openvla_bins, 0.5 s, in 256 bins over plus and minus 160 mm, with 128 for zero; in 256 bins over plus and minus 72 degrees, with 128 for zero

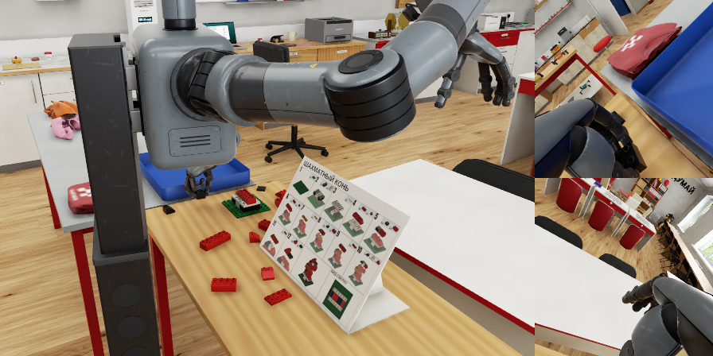R 381 -151 904, 0 91 41, 95 -12 27, 96, tips 17 -13 122, 29 106 123, 6 107 125, -18 107 121. L -235 48 1639, 0 92 40, 95 -13 30, 26, tips 16 -23 123, 25 -66 125, 6 -65 124, -13 -40 62. Base. Camera 760, 0 -91 -40

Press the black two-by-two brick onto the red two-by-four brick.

128 128 128 128 128 128 255 128 128 128 128 128 128 128 128 128 128 128 128 210 93 94 128 118 124 29 128 128 128 128 128 128 128 128 128 128 127 125 128 128 128
